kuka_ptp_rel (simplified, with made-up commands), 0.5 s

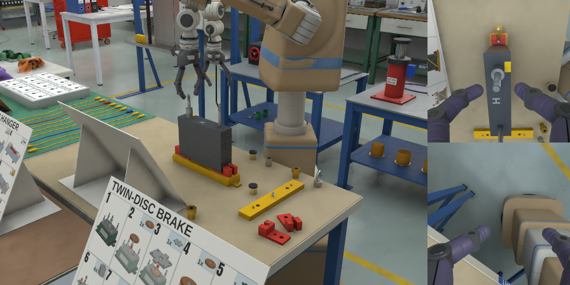R joints 106 54 -126 123 -66 -4 -25, 303 -348 946, 0 0 -100, -100 0 0, 64, tips 0 -19 146, 0 62 147. L joints 120 17 -114 113 -66 19 -128, 352 159 1060, 1 1 -100, -66 -75 -2, 37, tips 0 27 146, 0 -27 147. Torso joints 587. Base. Camera 181 1571 1510, 6 -91 -40, -100 -6 -1

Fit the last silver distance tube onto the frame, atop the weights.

R: PTP_REL {A1 -0.13, A2 -0.09, A3 -0.02, A4 -0.27, A5 0.10, A6 0.03, A7 -0.17}
L: PTP_REL {A1 -1.31, A2 -0.71, A3 2.90, A4 17.41, A5 2.44, A6 -7.05, A7 13.31}
L: GRIP(37.8)
